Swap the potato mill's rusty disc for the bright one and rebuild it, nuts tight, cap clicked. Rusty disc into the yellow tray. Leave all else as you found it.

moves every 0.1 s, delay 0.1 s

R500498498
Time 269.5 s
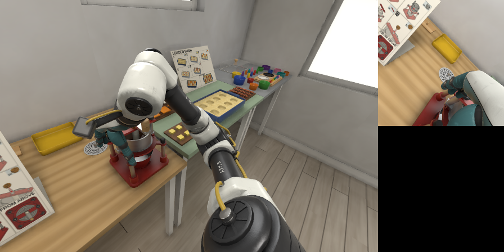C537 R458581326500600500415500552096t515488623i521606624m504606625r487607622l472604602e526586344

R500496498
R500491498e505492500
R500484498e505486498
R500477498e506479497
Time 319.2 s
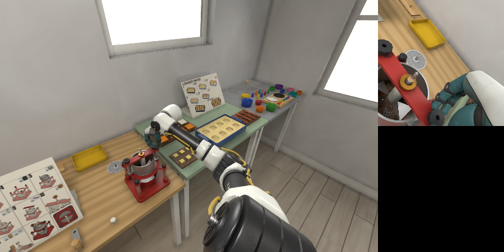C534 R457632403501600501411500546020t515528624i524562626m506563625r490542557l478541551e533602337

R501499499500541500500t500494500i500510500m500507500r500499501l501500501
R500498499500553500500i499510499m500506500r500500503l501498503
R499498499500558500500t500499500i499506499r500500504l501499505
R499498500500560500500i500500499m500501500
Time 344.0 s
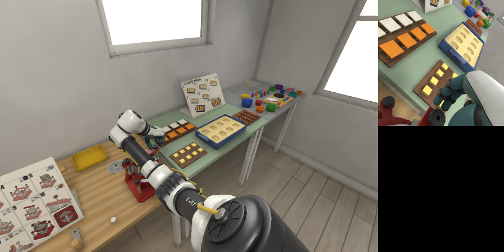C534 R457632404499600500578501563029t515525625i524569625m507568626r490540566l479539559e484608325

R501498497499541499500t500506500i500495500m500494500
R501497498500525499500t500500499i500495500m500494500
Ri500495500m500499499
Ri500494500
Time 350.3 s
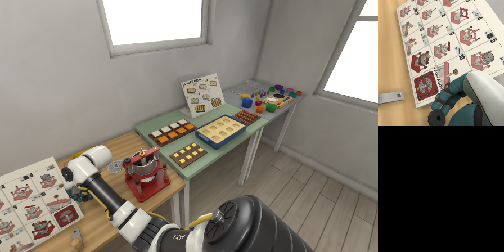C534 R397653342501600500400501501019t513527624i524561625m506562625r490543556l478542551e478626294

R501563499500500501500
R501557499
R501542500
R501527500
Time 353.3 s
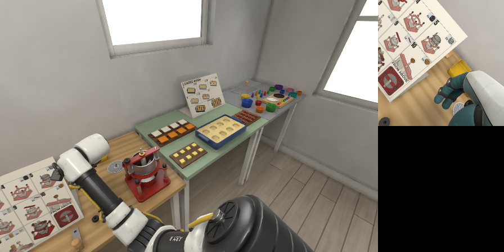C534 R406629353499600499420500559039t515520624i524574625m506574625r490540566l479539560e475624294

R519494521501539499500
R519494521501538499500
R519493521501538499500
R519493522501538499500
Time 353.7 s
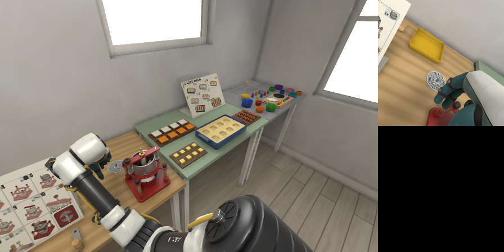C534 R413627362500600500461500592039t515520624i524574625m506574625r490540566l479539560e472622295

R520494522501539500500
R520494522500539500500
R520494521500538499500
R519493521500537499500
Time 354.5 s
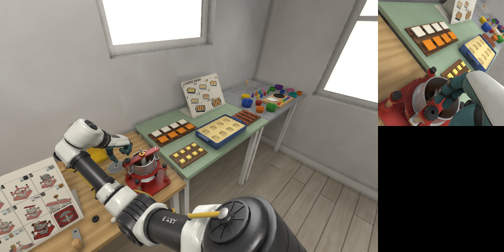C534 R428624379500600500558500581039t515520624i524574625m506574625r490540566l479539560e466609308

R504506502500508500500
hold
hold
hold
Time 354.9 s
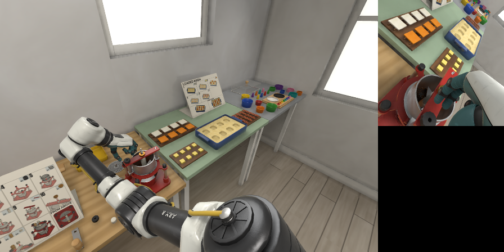C534 R430626381500600500567500575039t515520624i524574625m506574625r490540566l479539560e466608309

R501504499500501500500
R501511499
R501515499500501500500
R501513498500501500500t500505500i500496500m500495500
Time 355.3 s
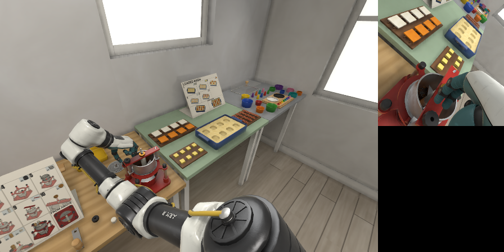C534 R430630381500600500567500574039t515520624i524574625m506574625r490540566l479539560e467609309

R501507498
Rt500505500i500496500m500495500
Rt500504500i500496500m500495500
Rt500504500i500496500m500495500
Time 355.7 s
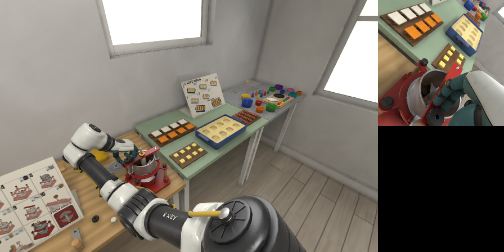C534 R430633381500600500568500573028t515526624i524569625m506568626r490540566l479539560e467610309

Rt500504500i500496500m500495500
R500498499t500505500i500496500m500495500
Rt500499500i500496500m500494500
Ri500498500m500500499
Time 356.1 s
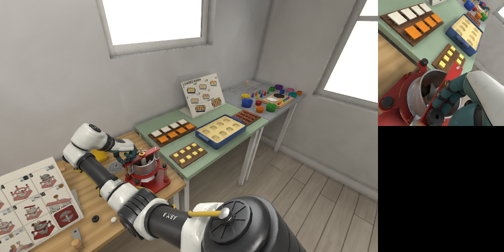C534 R430633381500600500568500573021t515527625i524564625m506563626r490540566l479539560e467610309

Rt501507498m500497498r500500499
Rt501515497i499498499m500496498r500500497l500500498
Rt502518495i499495498m500493497l501500497
R500498498500488500500t502516496i499494498r500500497
R500498499500466500500i499493498m500491497r500500497l501501497
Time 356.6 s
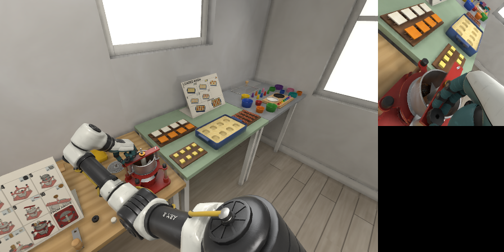C534 R430633381500600500567500574019t515529624i524564625m506563625r490540564l479539557e468610308

R501498499500448500500t501514496r500500497
R501498499501441500500m500492497r500500497l500500498
R500498499501439500500r500500497l500500498
R499498499500440500500
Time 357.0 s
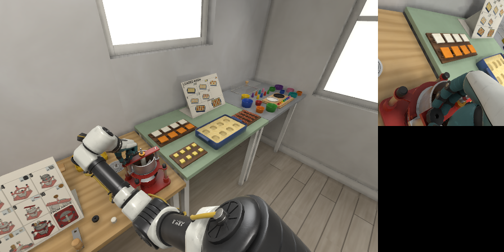C534 R430633381500600500505500600019t516529624i524564625m506562625r490540560l479539554e483622308

R499498499500440500500t499515496r500501497l500501498
R500498498500441501500
R500498498500442501500
R500498498499443500500m500493497r499501499l500501499
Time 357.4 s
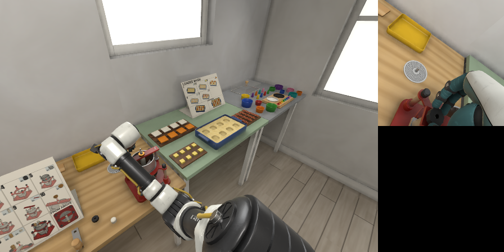C534 R429633381501600501430500572019t516529625i524564625m506562625r490541557l479540552e501621319

R499498498499443500500
R499498498499444501500
R500498498499445501500r500502499l500501499
R500498499499445500500
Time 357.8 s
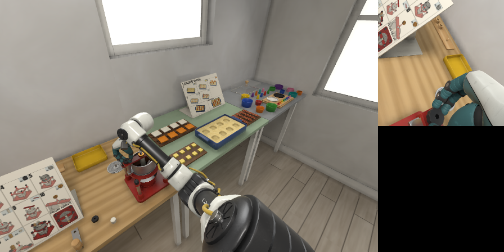C534 R429633380501600501400501502019t516529625i524564625m506562625r490542556l478541551e504611330

R500497498499454500500t499509497i499496499m500496498r500501500
R499497497499473501500t500502500i500499500m500499500r500499500l500499501
R500498498500498501500t500498500i500502500m500502500
R502498498500525500500t500497500i500504500m500504500r500499500
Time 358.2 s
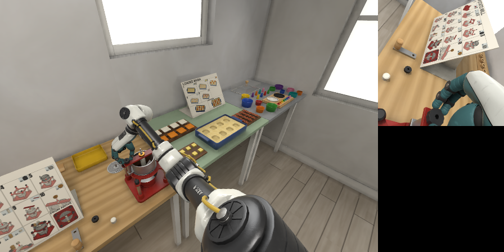C534 R429632380500600500412500453021t516527625i524564625m506563625r490542556l478541551e496604333

R502498498500544500500t500495500i500507500m500508500r500499502l501500501
R501498498500553500500t500496499i500505500l500500503
R500498499501555500500r500499506l501499503
R499499499501557500500t500499500r500499504l501497504
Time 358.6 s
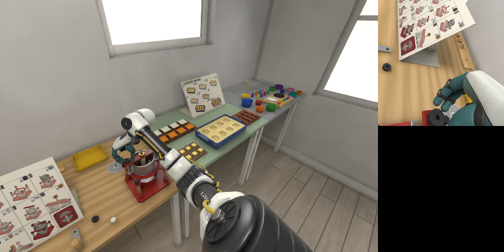C534 R429632380500600500400500510033t515522624i524570625m506570625r490541558l478541553e506615327

R499499499501557500500t500501500l501498503
R499499499500558500500r500500502l501499503
R500499499500558500500r500500502
R500498499500559499500r500500502l500500502
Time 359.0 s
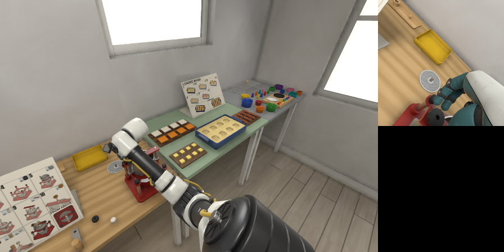C534 R429632381499600499436500577033t515523624i524571625m506571625r490540563l479538557e496623315

R501499498500560498500r500500502
R500498498500560498500r500500502
R500499498501560498500t500504500i500496500m500495500r500500502l500501501
R500498498501561498500
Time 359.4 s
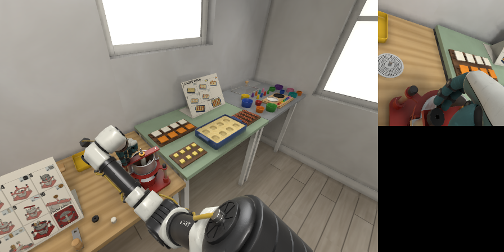C534 R430633381499600499512501599033t515523624i524571625m506571625r490540565l479539559e477619307

R501498498500556499500t500504500i500496500m500495500
R501497498500535499500t500504500i500496500m500495500
Ri500496500m500495500
Rt500499500i500496500m500499500
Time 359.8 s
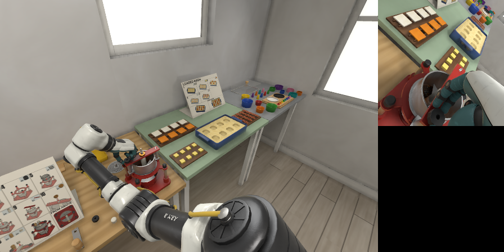C534 R430633381500600500568500574023t515527624i524565625m506565626r490540566l478539559e468610308

R500498498500494500500t500501500i499500500m500498499
R500498498500475500500t500508498i499499499m500496498r500500499l500500499
R500498498500455500500t501514497i499496499m499494498r500500497l501500497
R500498499500443500500t501515496i499493498m499492497
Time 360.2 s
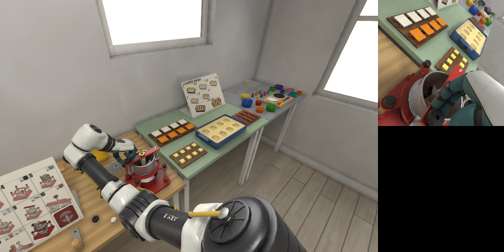C534 R430633381500600500551500586021t515528624i523565625m506564625r490540566l478539559e473616307

R500497499500440500500r500500497l501501497
R500498499501439500500t500513496i499493498r500500497
R500498499501440501500r500500497l500500498
R500497499500441501500t499513496r500500497l500500498
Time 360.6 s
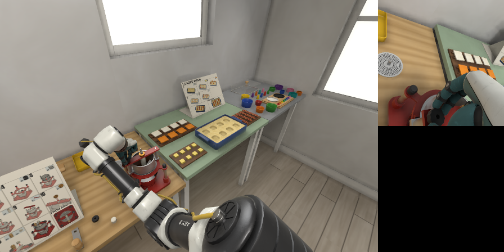C534 R430633381501600500472500596019t516529624i523564625m506563625r490540562l479540555e490623311

R500497499500441500500
R499497498500443500500r500501497l500501498
R499498498499443500500
R500497498499443501500
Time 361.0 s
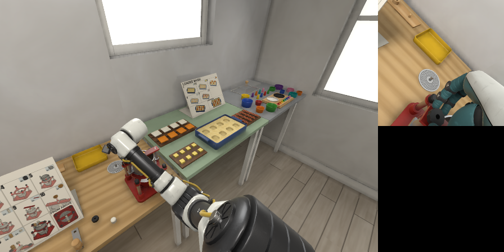C534 R429633380501600501412501547019t516529624i523564625m506563625r490541558l479541553e504618324

R500497499499444501500t498514496r500501498l500501498
R500497499499445501500
R500497498499448500500t499511497i500495499m500495498
R500497498499465500500t500504499i500498499m500498499r500500501l500500501
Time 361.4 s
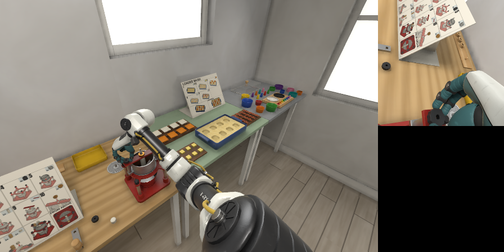C534 R429633380500600501404500472019t515529624i523563625m506563625r490542556l478542551e498607333

R500497498499487500500t501499500i500501500m500501500r500499501
R501498498500516500500t500497500i500503500m500503500
R502498499501538500500t500496500i500505500m500505500l500499501
R502498498500550500500t500496500i500505500m500507500r500500502l500499501
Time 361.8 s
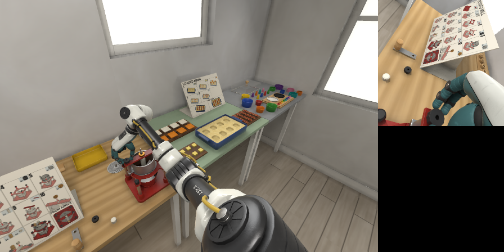C534 R430632380501600500406501467025t515525624i524565625m506565625r491541557l478542552e502608332

R500498498500554500500t500498500i500504500r500500506l501498505
R499499498500556500500m501503500l500499504
R498499499501557500500r500500503l500500503
R499499499501557500500r499500502l500500502
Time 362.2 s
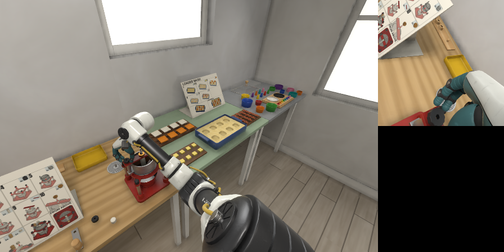C534 R429632380500600499408501539032t516523624i524570625m506571625r491541563l478540556e504619323

R500499499500558500500r499500502
R501499499500559500500l500500502
R501499499500560499500r500500502
R500499498500560498500l501500501
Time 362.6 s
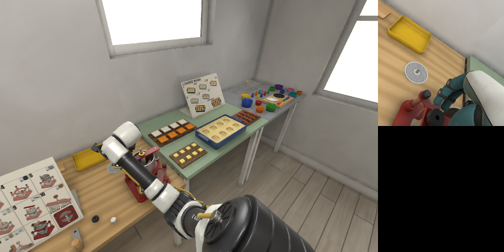C534 R430632381498600499463500593033t516523624i524570625m507571625r490540565l478540558e488623310

R500499498500561498500t499502500i500499500m500498500l501499501
R500498498500561498500t499505500i500496500m500495500
R500498498500560498500
R500497498500544498500t500504500i500496500m500495500
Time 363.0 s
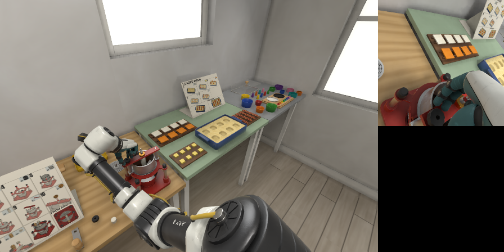C534 R430633381499600500534501594029t515525624i524569625m507569625r490540566l479539560e475617307

R501497498500521499500t500504500i500496500m500495500
R501498498t501499500i500496500m500495500
Ri500496501m500500499
Rt501504499i500501500m500498499
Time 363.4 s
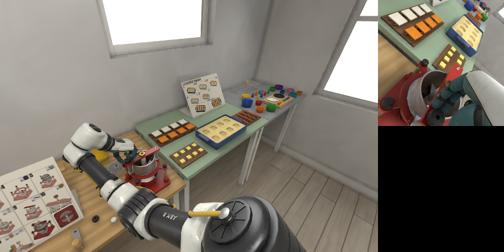C534 R430632381500600500568500574023t514526625i524564625m507564626r490540566l479539560e468610309

Rt501511498i499499499m500496499r500500499l500500499
Rt501514497i499497498m499494498r500500497l501500497
R500498498500494500500t501512498
R500498499500473500500i500495499r500500497l501500497
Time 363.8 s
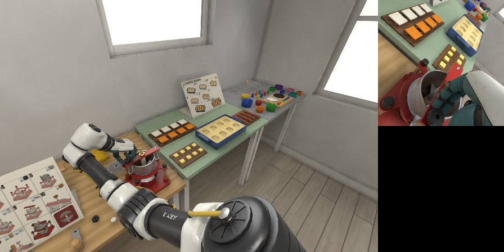C534 R430632381500600500567500574020t514528624i523564625m506564625r490540564l479539558e468610308

R501498499500453500500m500493498r500500497l501500497
R501498498501443500500t500511497
R501498499501440500500t499512496i499494498m500493497r500500497l500500498
R500498499500439500500t499514496m500493497l500500498
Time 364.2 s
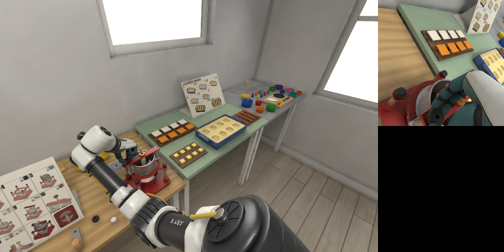C534 R430632381500600500512500599019t516529625i524564625m506563626r490540561l479539555e481621307

R500498499500439500500r500501497
R499498498500441501500l500501498
R500498498500443501500r500501498
R500498498500443500500
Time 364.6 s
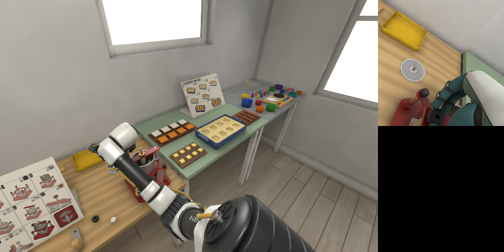C534 R429632381501600500434500575019t515529624i524563625m506563625r490541558l479540552e500622318

R500498498499443500500
R499498498499443500500t499514496r499501499l500501499
R500498499499445501500
R500498499499446501500
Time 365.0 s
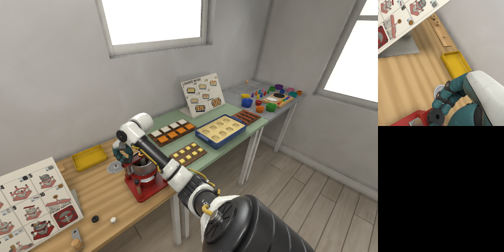C534 R429632380501600501400501508019t515529624i524563625m506563625r490541557l478541551e504612329

R500498499499449501500t499511497i499496499m500495498r500501500
R499498498499467501500t500504499i500499499m500498499
R500497498500489500500t500499500i500501500m500501500r500499500
R501498498500518500500t500497500i500503500m500503500r500499500
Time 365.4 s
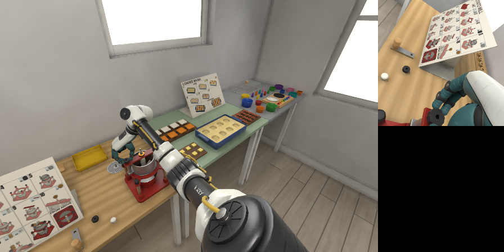C534 R429632380500600500412500453020t516528625i524564625m506563625r490542556l478541551e496604333

R502498498500539500500t499496500i500505500m500505500
R502499498500552500500t500496499i500506500m500507500r500500503l501498502
R500498499500555500500t500497500r500499503l501498505
R499498498500556500500t500499500i500502501r500499507l500499504
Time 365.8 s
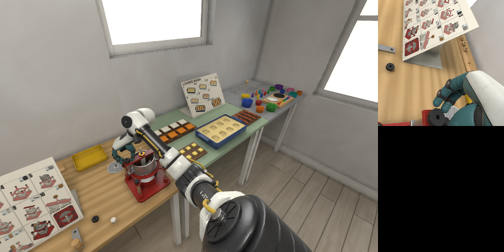C534 R429632380500600500400500504031t515523624i524570625m506569625r490541558l479540552e506614328

R498498499501557500500l500500503
R499499499501558500500r500500504l500501503
R500499499500558500500r500500502l500500503
R501499499500558499500r500500502
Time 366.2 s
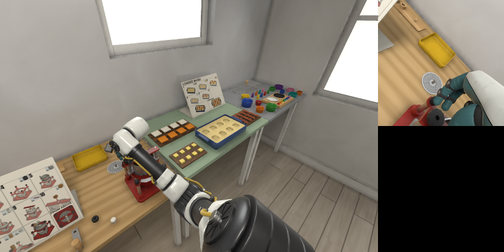C534 R429632381499600499432500573033t515523624i524571626m506571625r490540564l478540557e497623315

R501499499500559499500
R500499498500560498500l501500501
R500498498500561498500t500504500i500495500m500497500l501500501
R499498498500561498500t500505500i500494500m500495500
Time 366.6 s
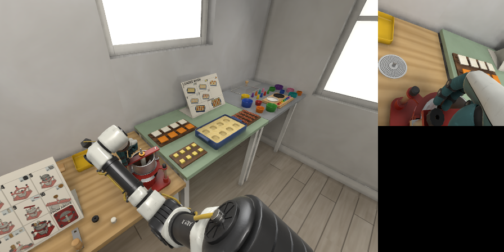C534 R430633381499600499506501600033t515523624i524571626m506571625r490540566l479539559e478619307

R500498498500559498500t500505500i500494500
R501497498501542498500t500504500i500494500m500495500
R501497498501520499500t500502500i500494500m500495500
Rt501500500i500499500m500495500
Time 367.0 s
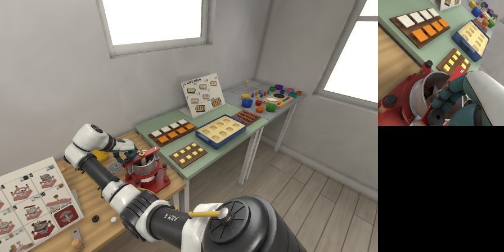C534 R430632381500600500567500574022t514527625i524563626m506565625r490540566l479539559e468610308

R501498498499498500500t501503499i499497499m500499499
R500498498499481500500t501510498i499495498m500498499r500500499l500500499
R499498498500459500500t501513497i499493498m500497498r500500497l500500497
R500498498501445500500m500496498
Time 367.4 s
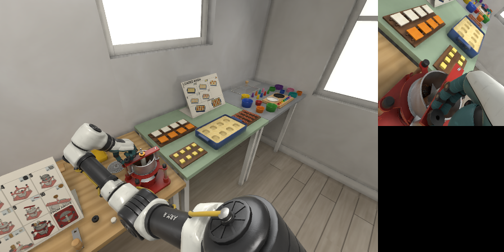C534 R430633381500600499556501583020t515528624i524562626m506564625r490540565l479539559e472614307

R501498498501440500500t501512497i498492498m500495498r500500497l501500497
R501498499500439500500t501513496r500500497
R500498499500439500500t500514496i498491497m500494498l501501498
R500498499500441500500i499490497r500500497l500500498
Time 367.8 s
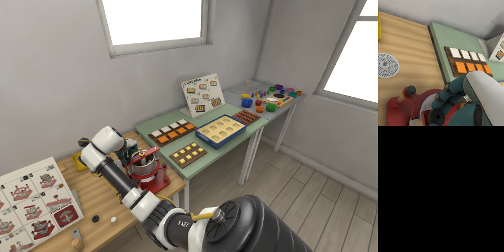C534 R430633381500600500478500598019t516529624i524563626m506563625r490540561l479539555e488623310

R500497498500441500500l500500498
R500498498500443501500t500515496r500501497l500500498
R500498498499443501500
R500498498499443500500
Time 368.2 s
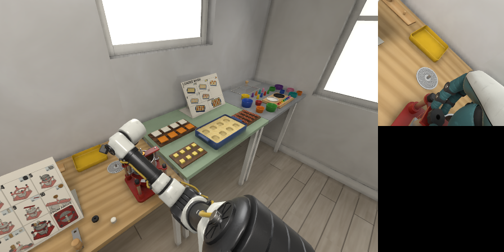C534 R429633381501600501414500552019t515528624i525562626m506563625r490540558l479540553e505619323

R500497499499444500500r500501499l500501499
R500498499499445500500
R500498499499446501500t501514496i498492497
R500497498499459501500t500507498i499496499m500497499
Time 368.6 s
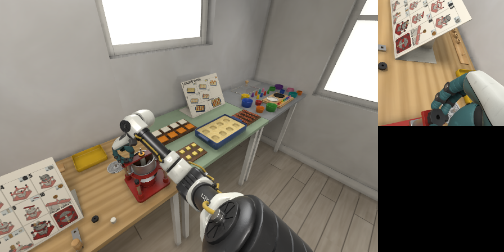C534 R429633380501600501403501478019t515528624i525562626m506563625r490541557l478541552e499607332

R500497498499480501500t500499500i500501500m500501500l500499501
R501498498500507500500t500498500i500502500m500503500r500499500
R501498499500532499500t499497500i500504500m500505500
R501498499501548499500t500495500i500510500m500507500r500499502l500500502
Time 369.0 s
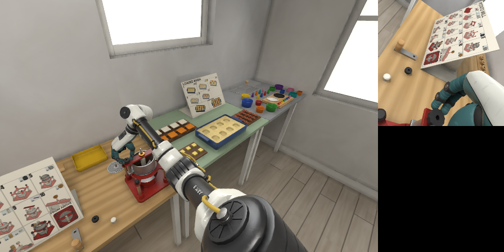C534 R430632380500600500408500462024t515525624i525563626m506565625r490541557l478540552e500607332

R501498498501554500500t500495500i499508500r500500504l501499504
R500498498501555501500t500499500i499504500r500500503l501499503
R499499498500556501500r500500505l500500502
R499499499500557501500l500500502
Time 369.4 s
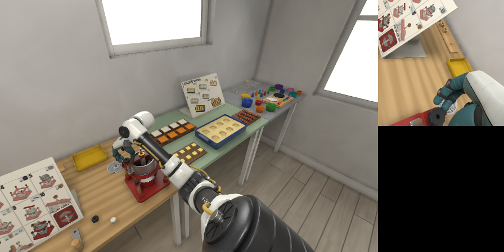C534 R429632381500600500406500534034t515522624i524571626m506571625r491540561l479539556e505618324

R500499499500558500500r499500504
R500499499500558499500l500500502
R500499499500559499500r500500502l500500502
R500499499500560498500
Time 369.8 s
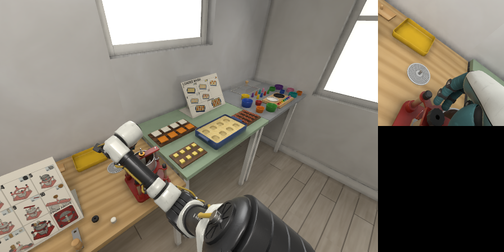C534 R429632381499600499458500591033t515523624i524571626m506571625r490540565l478539558e489623311

R500498498500560498500
R500498498500561498500t500505500i500493500m500496501
R500498498500560499500
R500498498500550499500t500505500i500493500m500495500
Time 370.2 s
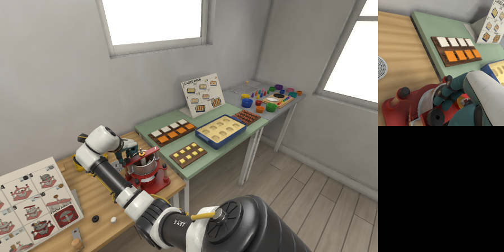C534 R430632381499600500539501592028t515525624i524567626m506569626r490540566l478539559e472615307

R501497498500528498500t500505500i500493500m500494500
R501498498t501500500i500495500m500494500
Ri500499499m500497500
Rt501507498i499496498m500498498r500500499
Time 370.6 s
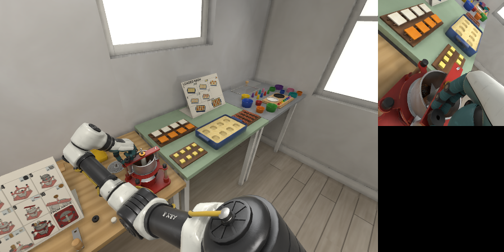C534 R430632381500600500568500573022t515526625i524562626m506564626r490540566l478539559e467609309

Rt501514497i499494498m500497498r500500497l501500498
Rt501518495i498491497m500494497
R500498498500497500500t501516496r500500497l501501497
R500498498500479501500r500500497
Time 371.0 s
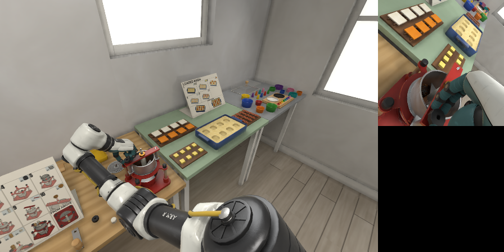C534 R430632381501600500568500573019t515529624i524562626m506564625r490540564l479539557e467609308

R501498499500458501500m500493497r500500497l501500498
R502498498501444500500r500500497l500500498
R501498498501441500500
R500498499500440500500i499491498r500500497l500500498
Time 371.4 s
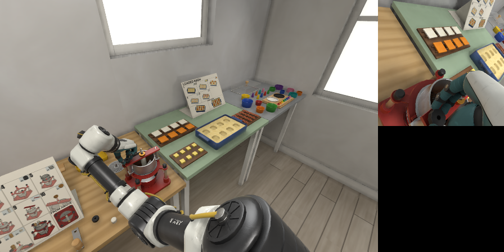C534 R430632381500600500517500599019t515528624i524562625m506564625r491540560l479540554e480621307

R500498499500439500500
R500498499500440500500r500501498l500501498
R501498498500442501500
R501498499500443501500
